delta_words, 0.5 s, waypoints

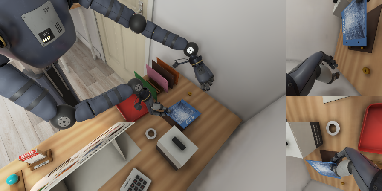R 146 664 361, 97 20 -11, -21 96 -17, 0, tips 16 41 124, 26 51 125, 9 52 125, -10 40 59, -21 38 54. L 361 643 509, 52 86 -3, -15 13 98, 16, tips 15 -32 125, 23 -62 125, 7 -62 126, -10 -40 66, -21 -39 60. Base. Camera 743, 3 82 57, 100 -3 0

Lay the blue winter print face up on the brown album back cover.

R right 8 down 22 away 13 tipaway 6 tipright 1t502526488i495488494m496488493r500499500l501500500 L right 0 close 1t500500500i500500500m500500500r500500500l500500500 B500500500
